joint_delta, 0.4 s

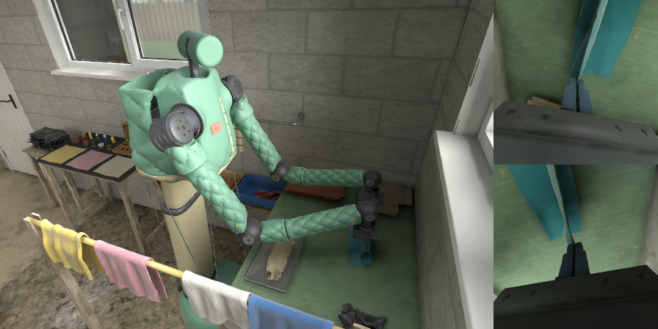R joints 26 -4 -20 80 2 -98 -69, 836 -13 916, 14 0 -99, 99 0 14, 2. L joints 24 8 -11 85 11 -99 -80, 841 237 916, 13 0 -99, -99 0 -13, 2. Torso joints 944. Base. Camera 758 -1065 1974, -35 77 -53, 92 38 -6

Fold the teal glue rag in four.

R535496505450506515495502 L531493502456496512491502 B500500500
